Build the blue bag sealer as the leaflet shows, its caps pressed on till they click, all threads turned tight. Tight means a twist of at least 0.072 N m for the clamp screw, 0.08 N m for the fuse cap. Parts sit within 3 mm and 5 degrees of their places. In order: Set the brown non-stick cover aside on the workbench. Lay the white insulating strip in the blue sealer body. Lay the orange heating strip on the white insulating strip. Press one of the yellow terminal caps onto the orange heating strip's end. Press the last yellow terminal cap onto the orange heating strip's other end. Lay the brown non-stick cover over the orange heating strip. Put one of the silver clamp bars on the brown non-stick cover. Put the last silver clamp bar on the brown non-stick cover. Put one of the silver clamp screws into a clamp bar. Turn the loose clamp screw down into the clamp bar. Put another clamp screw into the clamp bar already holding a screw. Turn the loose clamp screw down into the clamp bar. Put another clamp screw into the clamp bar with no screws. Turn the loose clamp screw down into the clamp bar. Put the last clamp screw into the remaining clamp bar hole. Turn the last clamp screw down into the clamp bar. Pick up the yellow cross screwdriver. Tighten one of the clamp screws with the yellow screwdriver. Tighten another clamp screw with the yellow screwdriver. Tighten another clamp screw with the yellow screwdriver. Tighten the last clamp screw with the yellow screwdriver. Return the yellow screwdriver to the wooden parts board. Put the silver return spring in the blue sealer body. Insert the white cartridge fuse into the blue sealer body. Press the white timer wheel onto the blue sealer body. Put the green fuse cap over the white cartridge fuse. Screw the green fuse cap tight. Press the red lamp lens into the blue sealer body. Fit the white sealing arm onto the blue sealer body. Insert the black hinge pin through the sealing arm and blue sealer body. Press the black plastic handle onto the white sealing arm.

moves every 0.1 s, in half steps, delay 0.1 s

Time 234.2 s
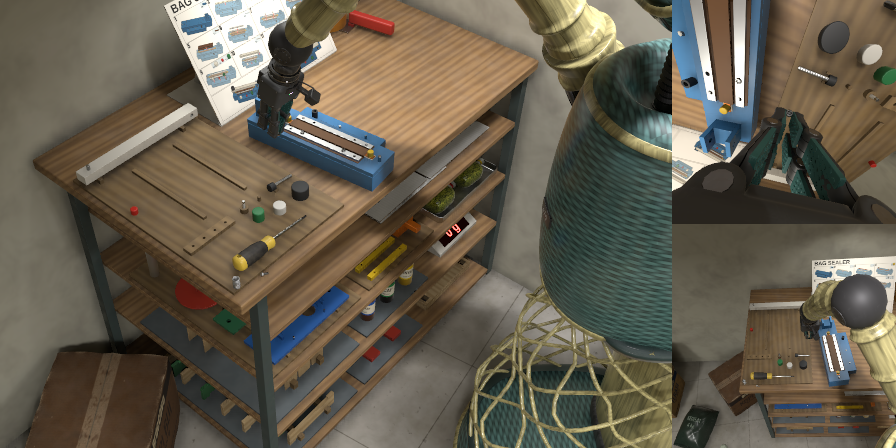C544 R468784621482597516434500425008e550636580

R549500550472578480500
R547500549469578484500
R547500549466578487500
R547502549467578494500
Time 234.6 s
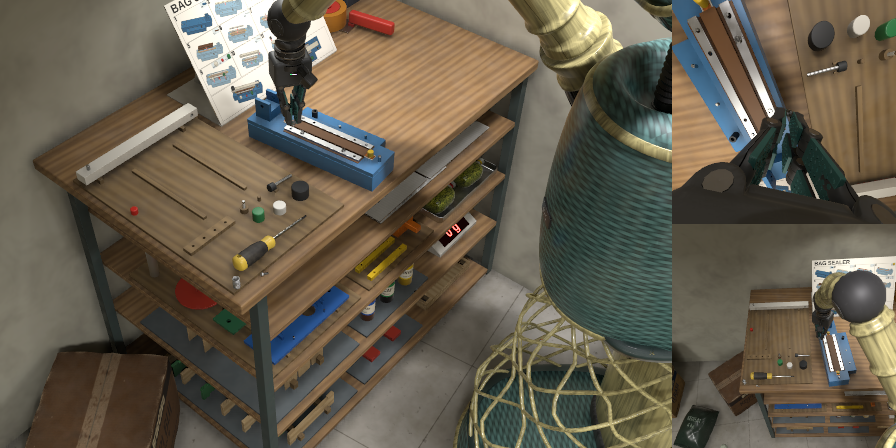C544 R478784632500600499404500474008e547639584

R545500549467576500500
R544498546468574504500
R540500545469570509500
R534512537475558508500
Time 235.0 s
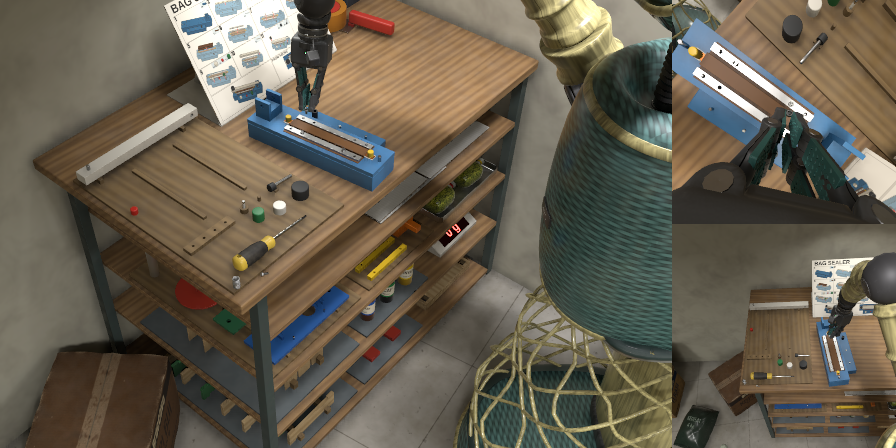C544 R487784642493597476405500530008e550636604

R524524529483542508500
R513538514493524504500
R505544503498510501500
R502534499e484516521
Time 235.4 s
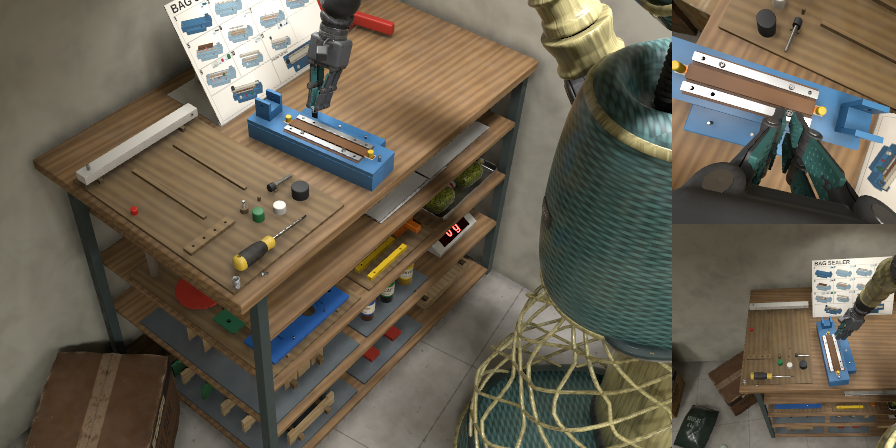C544 R492790647481593469416501554008e556636622

R500516500e490508508
R500504500e496504501
Re500502500
R500500498
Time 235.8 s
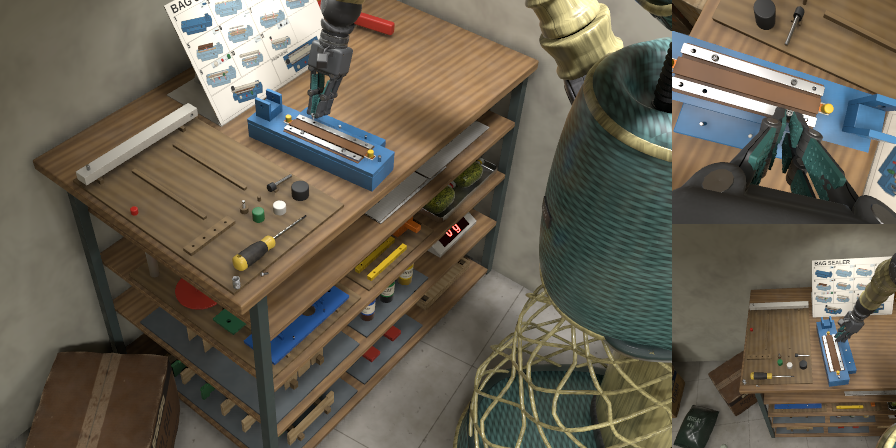C544 R492794648481593469416501555008e553638625

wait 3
R500502500
R500504498
R502504499
R502506499
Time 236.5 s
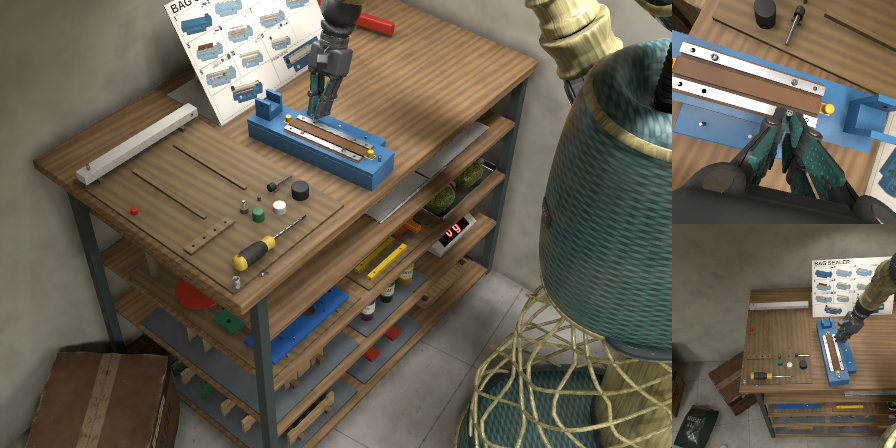C544 R492795647481593469416501555008e553639626

R502506499
R500506498
R500506500
R500504500
